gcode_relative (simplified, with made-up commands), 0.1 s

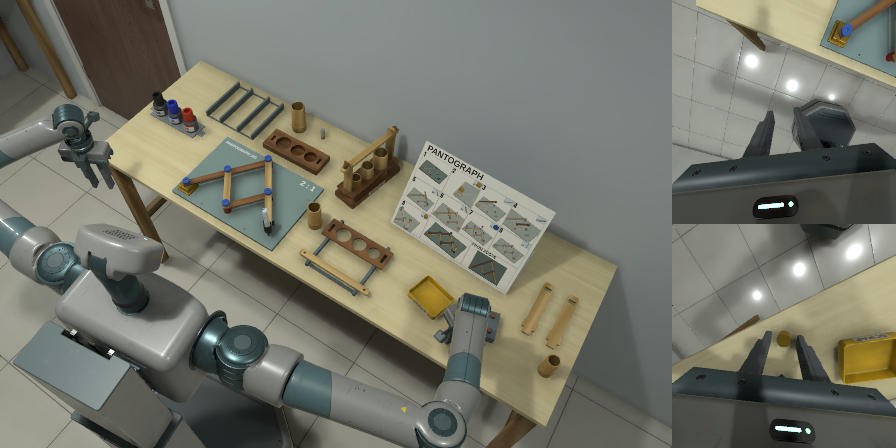R 442 -647 25, 0 0 -100, 66 75 0, 46. L 390 461 204, 0 1 -100, 35 -94 -1, 36. Base. Camera -230 -610 1534, 50 24 -83, 44 -90 0

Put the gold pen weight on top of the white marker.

T1 G91 G1 X-0.4 Y0.1 Z-0.4
